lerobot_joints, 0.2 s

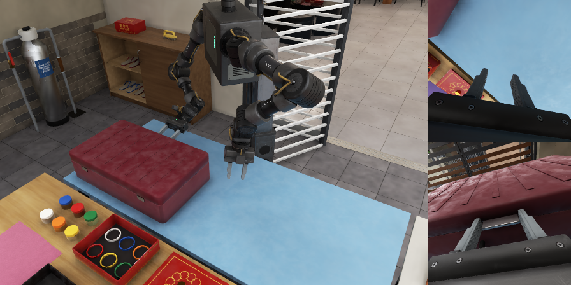R joints 32 18 -121 92 63 -20 35, 393 33 133, 72 66 -21, 68 -74 0, 70. L joints 73 106 -127 140 -36 -44 2, 158 501 211, 17 14 -98, -97 19 -14, 45. Torso joints 938. Base. Camera 445 1483 1104, -17 -80 -58, -97 22 -3
{"right_j1.pos": 32.3, "right_j2.pos": 17.8, "right_j3.pos": -120.6, "right_j4.pos": 92.0, "right_j5.pos": 63.2, "right_j6.pos": -20.2, "right_j7.pos": 35.2, "right_grip.pos": 64, "left_j1.pos": 72.8, "left_j2.pos": 106.1, "left_j3.pos": -127.1, "left_j4.pos": 139.9, "left_j5.pos": -36.2, "left_j6.pos": -44.4, "left_j7.pos": 1.7, "left_grip.pos": 41, "t1.pos": 937.6, "forward.pos": 0.0, "left.pos": 0.0, "turn_left.pos": 0.0}

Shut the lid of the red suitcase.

{"right_j1.pos": 32.1, "right_j2.pos": 17.2, "right_j3.pos": -120.1, "right_j4.pos": 90.8, "right_j5.pos": 63.0, "right_j6.pos": -20.5, "right_j7.pos": 35.3, "right_grip.pos": 58, "left_j1.pos": 72.8, "left_j2.pos": 105.9, "left_j3.pos": -126.9, "left_j4.pos": 139.7, "left_j5.pos": -36.4, "left_j6.pos": -44.2, "left_j7.pos": 1.9, "left_grip.pos": 41, "t1.pos": 937.6, "forward.pos": 0.0, "left.pos": 0.0, "turn_left.pos": 0.0}
